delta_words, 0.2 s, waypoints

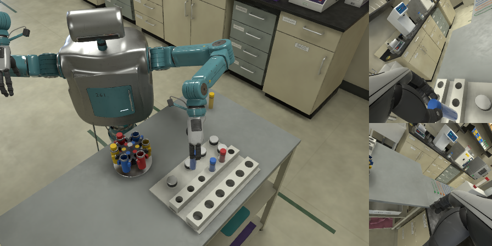R -629 694 911, 0 100 0, 11 0 -99, 96, tips 15 -12 123, 21 106 124, 4 106 125. L 34 825 690, 0 100 0, -11 0 99, 17, tips 15 -30 124, 21 -62 125, 4 -62 125. Base. Camera 1016, 0 70 71, 100 -1 0

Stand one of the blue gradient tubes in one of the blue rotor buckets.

R right 1 ccw 1t500500500i500500500 L left 100 up 20 away 20 tipaway 0 close 14t502483495i499512496m500506498 B500500500
